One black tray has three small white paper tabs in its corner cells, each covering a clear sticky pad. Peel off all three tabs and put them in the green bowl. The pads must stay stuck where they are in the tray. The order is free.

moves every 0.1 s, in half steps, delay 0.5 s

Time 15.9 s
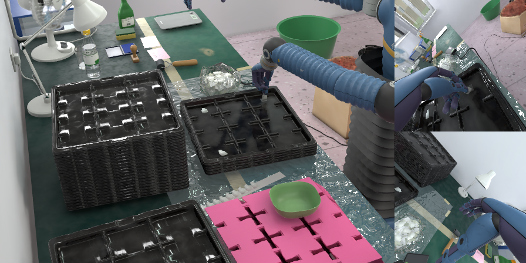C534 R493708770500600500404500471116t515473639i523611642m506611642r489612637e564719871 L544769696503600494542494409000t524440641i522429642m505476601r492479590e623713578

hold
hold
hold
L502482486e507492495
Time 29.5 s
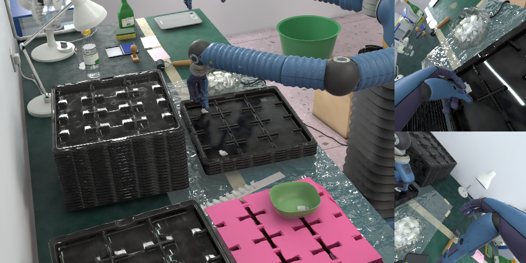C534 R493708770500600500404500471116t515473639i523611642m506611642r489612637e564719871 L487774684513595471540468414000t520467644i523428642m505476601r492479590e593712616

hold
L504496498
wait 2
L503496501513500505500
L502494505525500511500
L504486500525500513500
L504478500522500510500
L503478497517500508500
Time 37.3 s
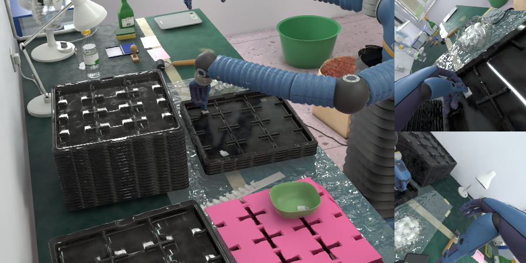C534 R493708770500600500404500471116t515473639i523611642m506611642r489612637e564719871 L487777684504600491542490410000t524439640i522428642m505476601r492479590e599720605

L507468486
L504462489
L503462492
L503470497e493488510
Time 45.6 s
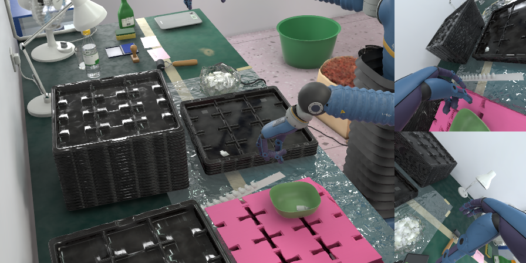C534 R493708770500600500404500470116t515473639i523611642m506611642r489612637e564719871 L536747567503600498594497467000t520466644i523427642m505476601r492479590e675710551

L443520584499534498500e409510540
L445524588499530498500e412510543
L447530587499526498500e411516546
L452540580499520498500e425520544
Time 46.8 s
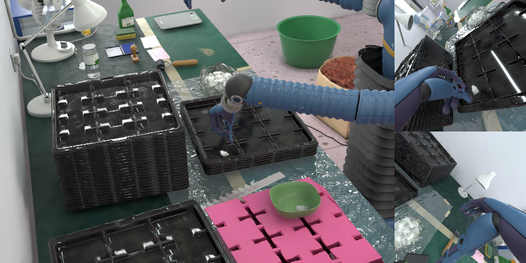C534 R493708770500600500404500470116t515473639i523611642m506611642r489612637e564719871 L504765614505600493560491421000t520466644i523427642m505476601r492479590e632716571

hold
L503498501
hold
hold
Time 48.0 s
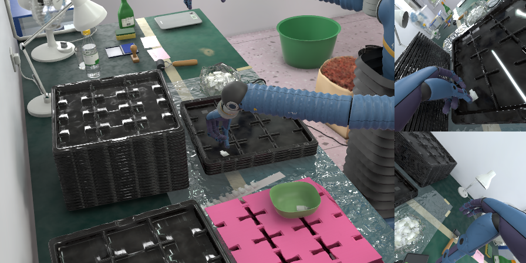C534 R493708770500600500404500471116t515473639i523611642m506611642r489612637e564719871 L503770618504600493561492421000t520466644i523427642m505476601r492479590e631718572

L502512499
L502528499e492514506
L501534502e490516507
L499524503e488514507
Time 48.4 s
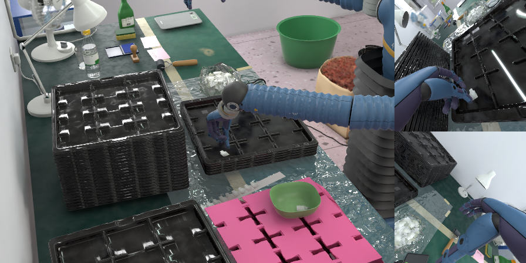C534 R493708770500600500404500471116t515473639i523611642m506611642r489612637e564719871 L503770617505600493561492421000t520466644i523427642m505476601r492479590e631719571

L500516504
L501506502
L502500499
L505500496
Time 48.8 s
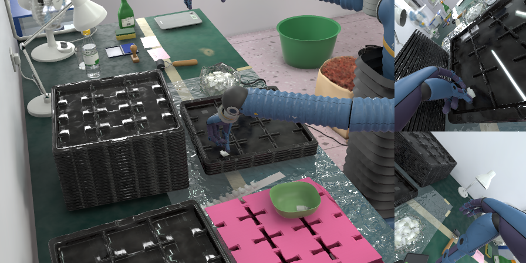C534 R493708770500600500404500471116t515473639i523611642m506611642r489612637e564719871 L503775617505600493561492421000t520466644i523427642m505476601r492479590e631720571

L506500493i500500501
L506498493499500498500i500501501
L503492497493500494500i499502501
L501488502486500489500i499503500
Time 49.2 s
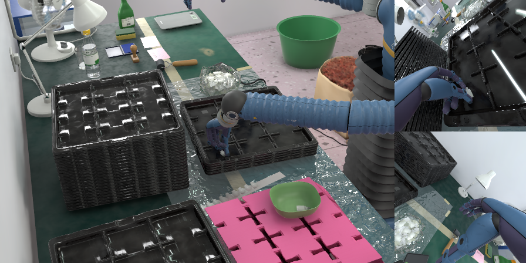C534 R493708770500600500404500471116t515473639i523611642m506611642r489612637e564719871 L502778618504600493561492421000t520466644i523428642m505476601r492479590e630721572

L499484503483500486500i499504500
L499484503481500487500i500505498
L503484501484500488500
L504486498487500490500i501500498
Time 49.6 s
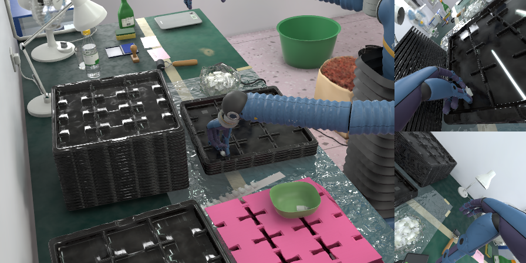C534 R493708770500600500404500471116t515473639i523611642m506611642r489612637e564719871 L503778617506599492560490421000t520466644i523427643m505476601r492479590e630721572

L505490496490500493500i500497500
L504492494494500496500i500496501
L506494493
L507496495
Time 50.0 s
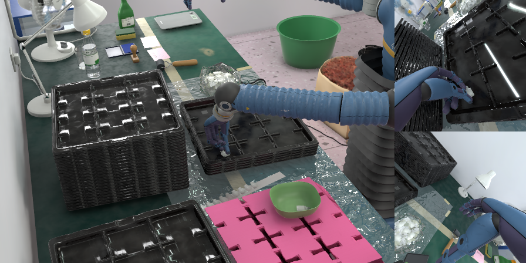C534 R493708770500600500404500470116t515473639i523611642m506611642r489612637e564719871 L503775617516597480559474423000t520466644i523432641m505476601r492479590e625715577

L505498496
hold
hold
hold
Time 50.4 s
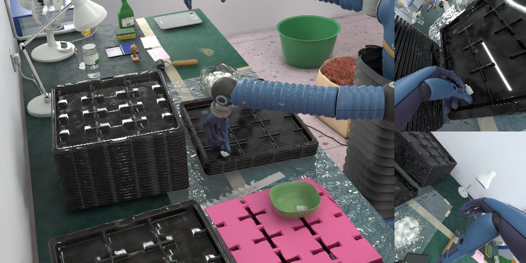C534 R493708770500600500404500471116t515473639i523611642m506611642r489612637e564719871 L504774616519595475558469425000t520466644i523428642m505476601r492479590e623713578

L504494500510500509500e508506492
L504492500520500515500
L505486496523500516500
L504482498520500515500
R502496499 L504480498514500511500
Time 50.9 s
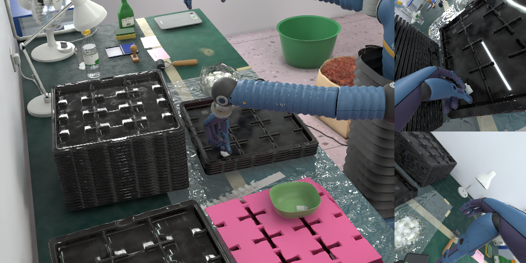C534 R493708770500600500404500471116t515473639i523611642m506611642r489612637e564719871 L504774615519595475558469425000t520466644i523428642m505476601r492479590e623714578

L504484498510500509500
L502488499
hold
L503496501
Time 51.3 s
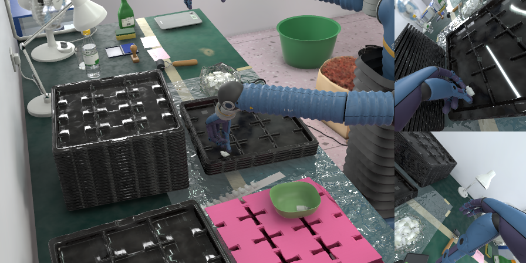C534 R493708770500600500404500471116t515473639i523611642m506611642r489612637e564719871 L504772616508599489560486421000t520466644i523428642m505476601r492479590e629717573

hold
hold
hold
hold
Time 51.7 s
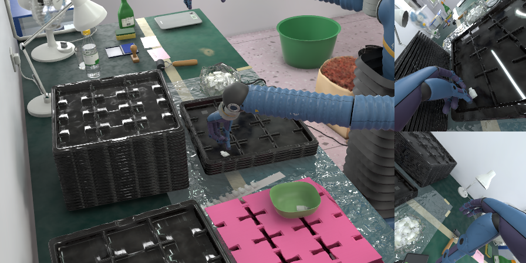C534 R493708770500600500404500471116t515473639i523611642m506611642r489612637e564719871 L503770616505600493560491421000t520466644i523428642m505476601r492479590e632718571

hold
hold
L501498502
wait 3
L501512502500498500500
L500528504
L498532505
L498524505
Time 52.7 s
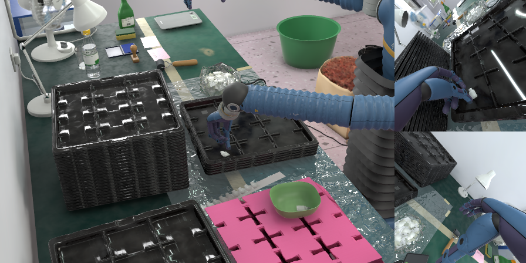C534 R493708770500600500404500471116t515473639i523611642m506611642r489612637e564719871 L503771616505600493560491421000t520466644i523428642m505476601r492479590e631718571

L500514504
L503508501
L504502498
L505500496
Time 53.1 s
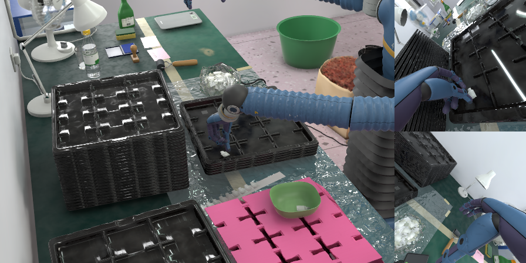C534 R493708770500600500404500471116t515473639i523611642m506611642r489612637e564719871 L503775617505600493561491421000t520466644i523428642m505476601r492479590e631721571

L506500493
L506498493i501500501e493498503
L505494496493500494500
L502488499486500489500i501501501
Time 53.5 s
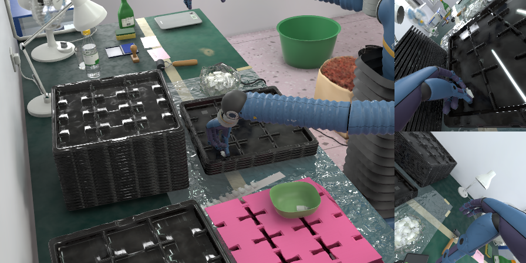C534 R493708770500600500404500471116t515473639i523611642m506611642r489612637e564719871 L502778618505600493561491421000t520466644i523428642m505476601r492479590e631722572

L499484503483500486500
L499484503484500488500i499502499
L501484502484500489500i498503498
L504488498485500491500i498502498
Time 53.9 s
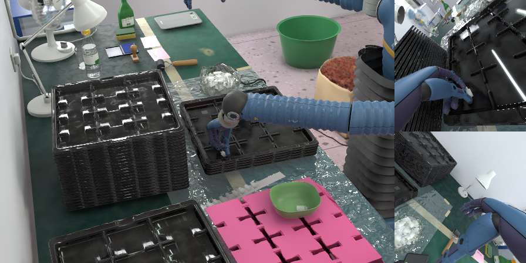C534 R493708770500600500404500471116t515473639i523611642m506611642r489612637e564719871 L503778617505600493561491421000t520466644i523427642m505476601r492479590e630720572

L503490497488500492500i499500499
L506492493i500498500
L506494493i501498501
L508496492
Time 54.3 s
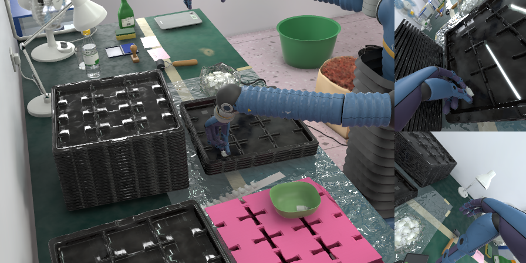C534 R493708770500600500404500470116t515473639i523611642m506611642r489612637e564719871 L503776616514597482560477423000t520466644i523429642m505476601r492479590e625715576

hold
Li501500501
hold
Li501500501
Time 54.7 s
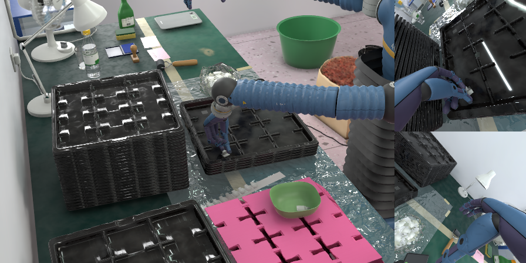C534 R493708770500600500404500471116t515473639i523611642m506611642r489612637e564719871 L504774615519595475558469425000t520466644i522429641m505476601r492479590e624713577

hold
Li500500499
Li499500499
Li498500498
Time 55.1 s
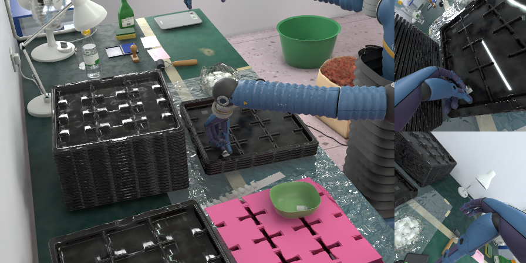C534 R493708770500600500404500471116t515473639i523611642m506611642r489612637e564719871 L504774615519595475558469425000t520466644i523428642m505476601r492479590e624713577

Li498500498
L505496496i499500500
Li501500501
hold
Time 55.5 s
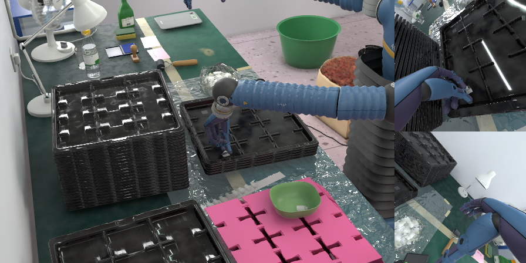C534 R493708770500600500404500471116t515473639i523611642m506611642r489612637e564719871 L504774615519595475558469425000t520466644i524428642m505476601r492479590e624713577

hold
Li501500501
hold
Li501501501
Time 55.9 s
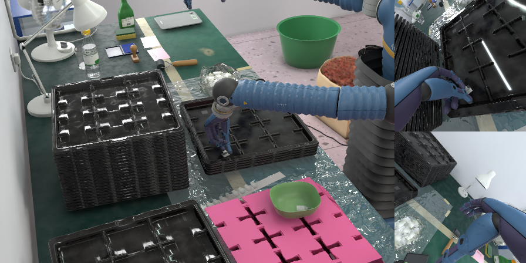C534 R493708770500600500404500471116t515473639i523611642m506611642r489612637e564719871 L504774614519595475558469425000t520466644i522428641m505476601r492479590e624713577

Li500501500
hold
Li498500499
hold
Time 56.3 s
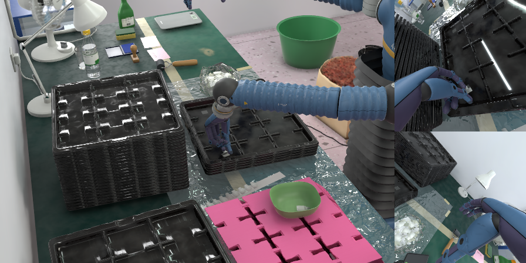C534 R493708770500600500404500471116t515473639i523611642m506611642r489612637e564719871 L504774614519595475558469425000t520466644i523428642m505476601r492479590e624713577

Li500499500
hold
hold
hold
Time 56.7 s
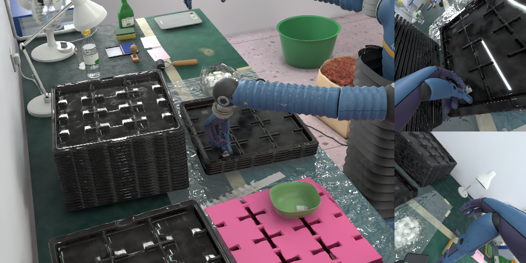C534 R493708770500600500404500471116t515473639i523611642m506611642r489612637e564719871 L504774614519595475558469425000t520466644i524429643m505476601r492479590e624713577

Li500500499
L502498499i500501499
L502500499
L504502498503500501500
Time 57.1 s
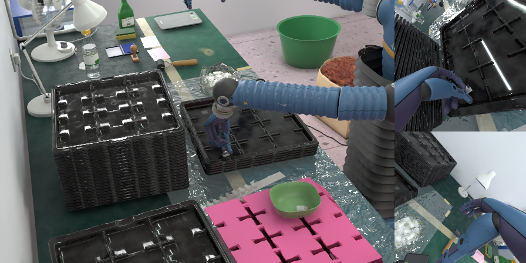C534 R493708770500600500404500471116t515473639i523611642m506611642r489612637e564719871 L504774614519595475558469425000t520466644i523428642m505476601r492479590e624713577

L505504496510500507500e508516492
L506508493516500512500i500499501
L508508492520500515500i500499502
L507506495518500516500i500498502
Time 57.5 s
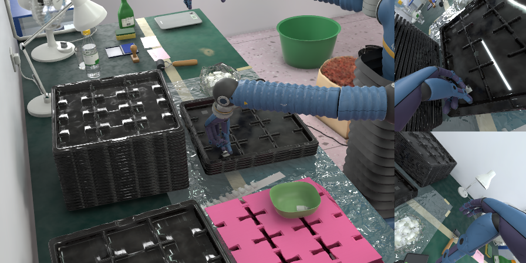C534 R493708770500600500404500471116t515473639i523611642m506611642r489612637e564719871 L504774614519595475558469425000t520466644i523428642m505476601r492479590e624714577

L505504496515500513500i499500500
L505502498510500509500i500500499
L504502498506500504500i500501498
Li501501498
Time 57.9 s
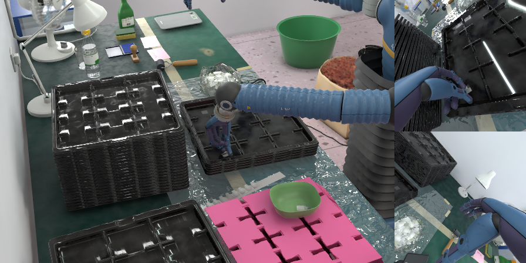C534 R493708770500600500404500471116t515473639i523611642m506611642r489612637e564719871 L505776614513598483560478423000t520466644i523428642m505476601r492479590e629718573

hold
hold
Li500500501
Lt500501500
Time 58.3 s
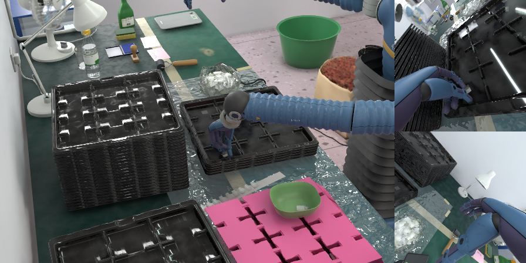C534 R493708770500600500404500471116t515473639i523611642m506611642r489612637e564719871 L505778614505600492561490421000t520466644i523428642m505476601r492479590e633722570

Lt500502500i500500501
Lt500503500
Li499499501
Lt499503500
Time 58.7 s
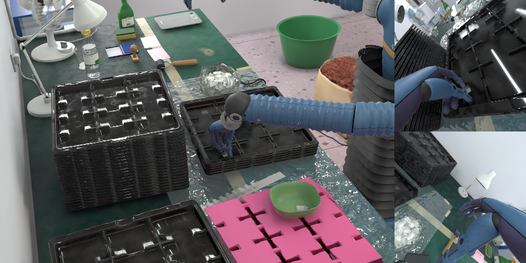C534 R493708770500600500404500470116t515473639i523611642m506611642r489612637e564719871 L505778614505600493561491421000t520466644i523428641m505476601r492479590e633722570

L501498502i498498502
Lt499503500i499498501
Lt499502500i500498501
Lt500499500i502497500
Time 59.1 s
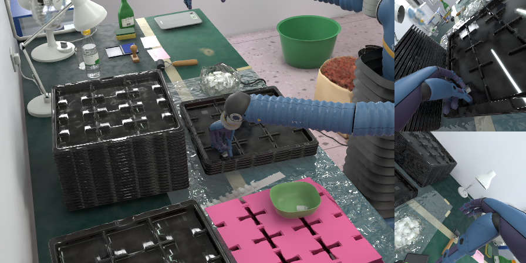C534 R493708770500600500404500470116t515473639i523611642m506611642r489612637e564719871 L505778614505600493561491421000t520466644i523428642m505476601r492479590e633722570

Li503497499
Lt501498500i503497499
Li502498499
L503498501i501499499
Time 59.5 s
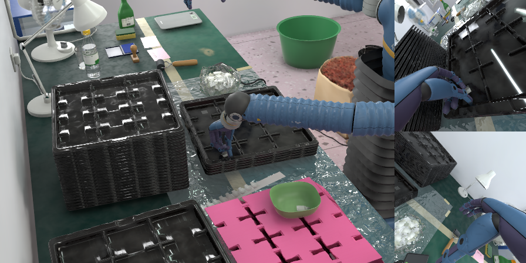C534 R493708770500600500404500471116t515473639i523611642m506611642r489612637e564719871 L505778614505600493561491421001t520468644i522428643m505476601r492479590e633722570

Lt499500500i499501500
Lt500501500i497503501
Li495504502
Lt503476497i498500501
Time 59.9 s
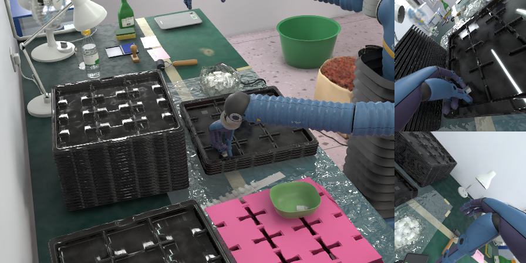C534 R493708770500600500404500471116t515473639i523611642m506611642r489612637e564719871 L505778614505600493561491421000t520466644i525426642m505476601r492479590e633722570

Lt503473497i500500501
Li503498500
Li504497500
Lt501495498i505497500
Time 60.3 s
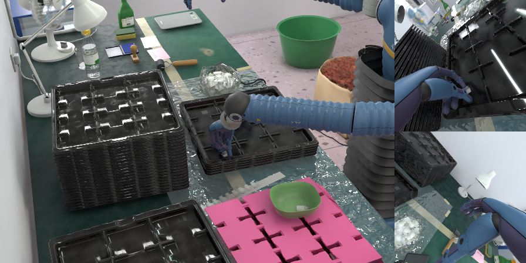C534 R493708770500600500404500471116t515473639i523611642m506611642r489612637e564719871 L505778614505600493561491421000t520466644i523428642m505476601r492479590e633722570

Lt501494497i503498500
Lt501493496i500499500
Lt501494497i497501500
Li494504499
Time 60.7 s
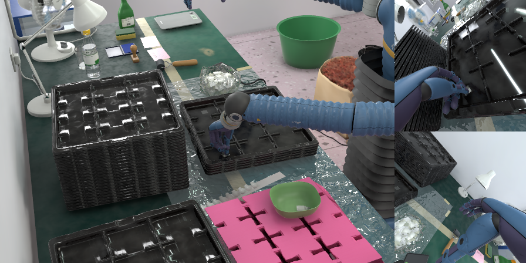C534 R493708770500600500404500471116t515473639i523611642m506611642r489612637e564719871 L505778614505600493561491421000t523442642i523428642m505476601r492479590e633722570

Lt500498500i494507499
Lt499503502i494510499
Lt499508504i497511499
Lt499509504i501512499
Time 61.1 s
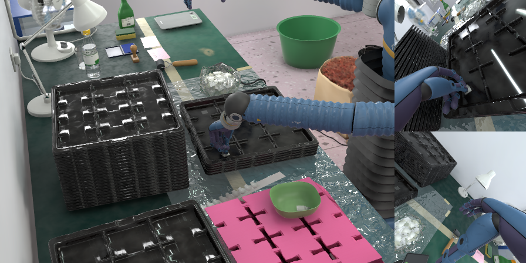C534 R493708770500600500404500471116t515473639i523611642m506611642r489612637e564719871 L505778614505600493561491421000t524438639i526425642m505476601r492479590e633722570

Li504508499
Lt500497500i505501500
Lt501488496i506493500
Lt501484494i507490500
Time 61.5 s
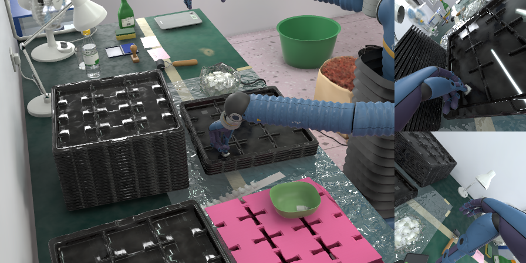C534 R493708770500600500404500471116t515473639i523611642m506611642r489612637e564719871 L505778614505600493561491421000t523439640i519428642m505476601r492479590e633722570

L504494498t499491495i505490499
L505490496t499492494i501490499
L505486496t500495495i494496500e497494503
L506482493503500501500t501500500i493503501
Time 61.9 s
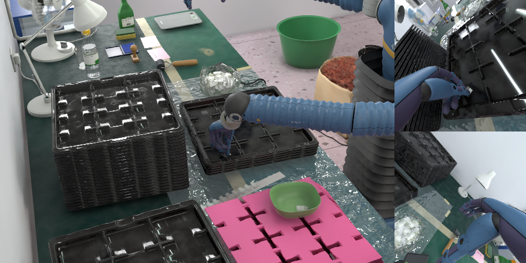C534 R493708770500600500404500471116t515473639i523611642m506611642r489612637e564719871 L505778614505600493561491421000t523447644i523434642m505476601r492479590e633722570

L508478492503500503500t501504503i496507501
L509478490t500505504i500507500
L508470492503500501500t500503503
L506464493t500502501
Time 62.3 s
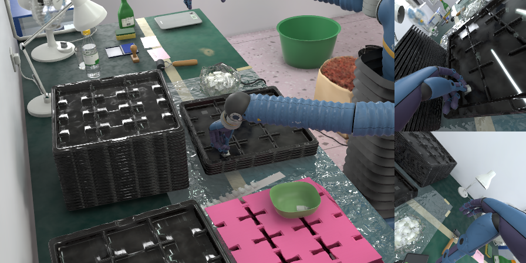C534 R493708770500600500404500471116t515473639i523611642m506611642r489612637e564719871 L505777614505600493561491421000t523435637i528420641m505476601r492479590e633721570

L507462495
L505464496i500502500
L504472498e492490506
L502482499e492494506
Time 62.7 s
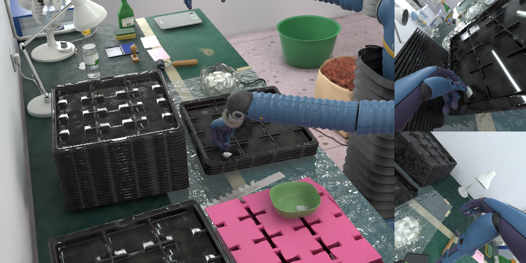C534 R493708770500600500404500471116t515473639i523611642m506611642r489612637e564719871 L506773612504600494561493421000t524438640i523425642m505476601r492479590e635720568

Le492498506
L502496499
hold
hold
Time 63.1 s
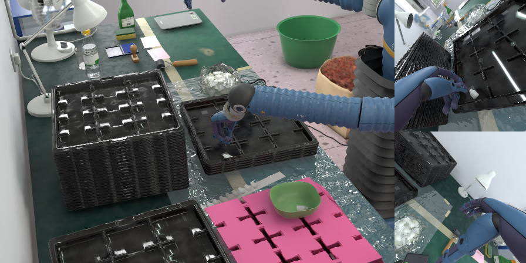C534 R493708770500600500404500471116t515473639i523611642m506611642r489612637e564719871 L507766611504600495561494421000t524440640i523427642m505476601r492479590e636717568

hold
hold
Lt500527504
hold
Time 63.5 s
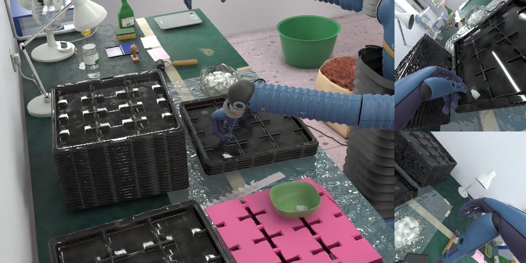C534 R493708770500600500404500471116t515473639i523611642m506611642r489612637e564719871 L507765611504600495561494421000t524440640i523427642m505476601r492479590e636716568

hold
Lt500507500
hold
hold
hold
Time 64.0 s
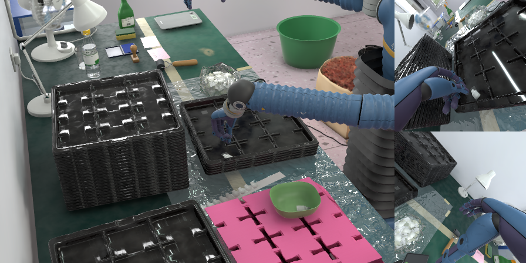C534 R493708770500600500404500471116t515473639i523611642m506611642r489612637e564719871 L507765611504600495561494421000t524460644i523428642m505476601r492479590e636716568

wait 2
L496508506502490504500
L491520510504478505500
L494532511504474505500
L495532509504476505500
L498528505504484505500
L501522502
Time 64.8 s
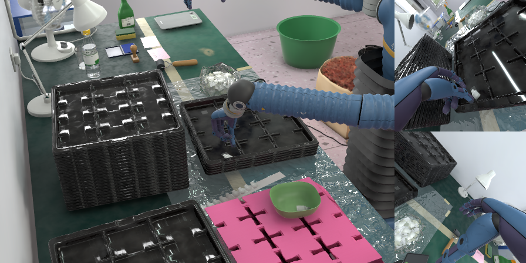C534 R493708770500600500404500471116t515473639i523611642m506611642r489612637e564719871 L506765611504600495562494422000t523467644i523428642m505476601r492479590e636717568

L503512501
hold
hold
L502496499
